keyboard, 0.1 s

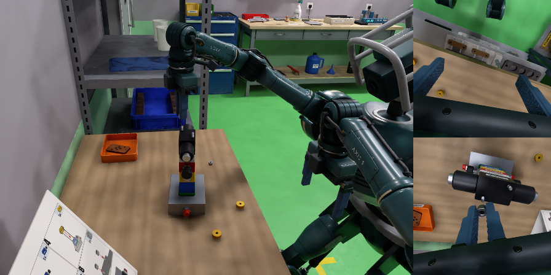R -58 355 794, 0 100 0, 46 1 -89, 14. L 284 459 575, 0 100 0, 30 0 -95, 110. Base. Camera 646, 2 48 88, 100 -3 0

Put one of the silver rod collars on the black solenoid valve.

R> d1 f5 s1 x14
